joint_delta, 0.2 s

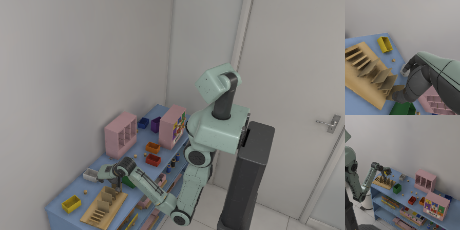R joints -2 -1 128 -14 -88 -15, 535 -37 129, 3 -34 -94, 100 10 0, 49, tips 20 9 149, 19 103 150, 8 52 90, -14 49 80. Torso joints 666. Base. Camera -113 918 1375, 27 -77 -57, -92 -38 8

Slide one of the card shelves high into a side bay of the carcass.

R497499494495506508501t500500500i500500500m501500500r500500500
